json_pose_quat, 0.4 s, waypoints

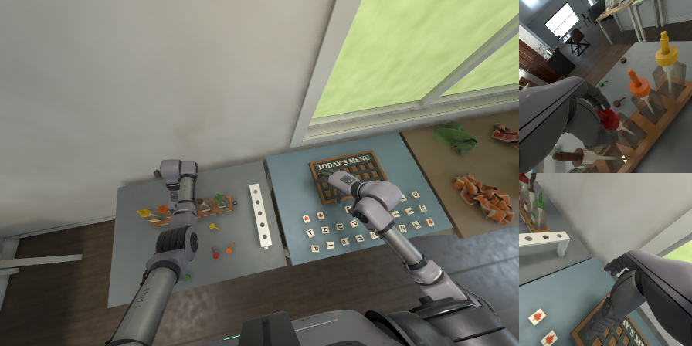R 350 -330 1092, 0 0 -100, 91 42 0, 96, tips 15 -12 123, 26 105 124, 5 106 125, -16 106 122, -40 102 103. L 449 321 956, 0 0 -100, 95 -30 0, 42, tips 15 -18 124, 23 -75 126, 5 -75 125, -11 -40 66, -27 -37 59. Base. Camera 215 -11 1789, 35 -7 -93, -20 -98 0
{"right": {"position": [0.350, -0.330, 1.092], "rotation": [0.000, 0.538, 0.843, 0.000], "gripper": 0.096, "thumb": [0.015, -0.012, 0.123], "index": [0.026, 0.105, 0.124], "middle": [0.005, 0.106, 0.125], "ring": [-0.016, 0.106, 0.122], "little": [-0.040, 0.102, 0.103]}, "left": {"position": [0.449, 0.321, 0.956], "rotation": [0.002, -0.807, -0.591, 0.001], "gripper": 0.042, "thumb": [0.015, -0.018, 0.124], "index": [0.023, -0.075, 0.126], "middle": [0.005, -0.075, 0.125], "ring": [-0.011, -0.040, 0.066], "little": [-0.027, -0.037, 0.059]}, "base": [0.000, 0.000, 0.000]}

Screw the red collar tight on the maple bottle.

{"right": {"position": [0.350, -0.330, 1.091], "rotation": [-0.001, 0.536, 0.844, 0.005]}, "left": {"position": [0.449, 0.321, 0.955], "rotation": [0.002, -0.808, -0.590, 0.001], "gripper": 0.031, "thumb": [0.015, -0.023, 0.124], "index": [0.022, -0.069, 0.126], "middle": [0.005, -0.070, 0.125], "ring": [-0.011, -0.041, 0.065]}}
